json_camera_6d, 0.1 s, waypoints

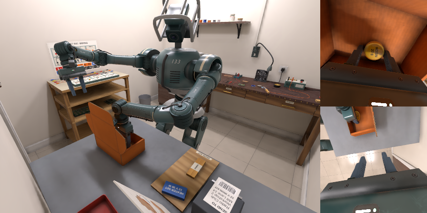R -406 -74 791, 21 94 27, -64 34 -69, 44. L -189 188 830, -1 90 44, -77 -29 57, 57. Base. Camera 551, 0 -90 -44
{"right": {"position": [-0.406, -0.074, 0.791], "rotation": [0.738, 0.028, -0.674, -0.642, 0.339, -0.688], "gripper": 0.044}, "left": {"position": [-0.189, 0.188, 0.830], "rotation": [-0.643, 0.336, -0.688, -0.766, -0.288, 0.575], "gripper": 0.057}, "base": [0.000, 0.000, 0.000]}

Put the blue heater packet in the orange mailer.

{"right": {"position": [-0.406, -0.073, 0.791], "rotation": [0.731, 0.033, -0.681, -0.651, 0.332, -0.683], "gripper": 0.044}, "left": {"position": [-0.190, 0.169, 0.820], "rotation": [-0.636, 0.344, -0.691, -0.772, -0.281, 0.570], "gripper": 0.057}, "base": [-0.001, 0.000, -0.001]}
